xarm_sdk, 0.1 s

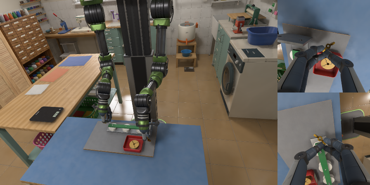R 473 -131 934, -7 -2 -100, -99 11 7, 0, tips 0 -5 144, 12 8 147, -12 5 146. L 585 147 935, -7 1 -100, 100 6 -7, 0, tips 0 6 144, 12 -7 146, -12 -2 145. Base. Camera 1195 307 1710, -78 -21 -58, -18 98 -11
right.set_servo_cartesian([473.0, -130.6, 934.3, 176.2, -1.4, -96.4])
right.set_gripper_position(0)
right.move_thumb(0.0, -5.3, 144.5)
right.move_index(11.5, 8.1, 146.6)
right.move_middle(-11.5, 5.4, 145.7)
left.set_servo_cartesian([584.6, 147.3, 934.6, -176.1, -0.5, 93.5])
left.set_gripper_position(0)
left.move_thumb(0.0, 5.5, 144.1)
left.move_index(11.5, -6.9, 146.1)
left.move_middle(-11.5, -2.2, 145.1)
base.move(0.0, 0.0, 0.0)

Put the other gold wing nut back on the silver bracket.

right.set_servo_cartesian([481.1, -84.9, 939.6, 175.9, -3.9, -97.9])
right.move_thumb(0.0, -2.2, 143.4)
right.move_index(11.5, 4.0, 145.0)
right.move_middle(-11.5, 4.1, 144.7)
left.set_servo_cartesian([526.4, 107.7, 938.9, -175.9, -2.3, 91.0])
left.move_thumb(0.0, -1.4, 140.7)
left.move_index(11.5, 0.1, 143.1)
left.move_middle(-11.5, 2.2, 142.8)
base.move(-0.1, -0.1, 0.0)
